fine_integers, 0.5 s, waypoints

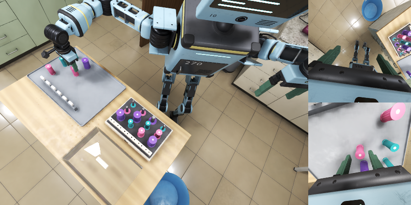R 120 -711 961, 0 0 -100, -61 -79 0, 52. L 412 129 1285, 0 0 -100, 0 -100 0, 110. Base. Camera 695 -343 1692, -46 11 -88, -1 99 13
12047,-71056,96103,29691,-10208,40,5221,41221,12882,128495,-31410,3,9,11000,0,0,0

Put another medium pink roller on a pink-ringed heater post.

12073,-71101,92901,29690,-10212,38,4224,41210,12854,128459,-31407,3,12,11000,-1,1,0
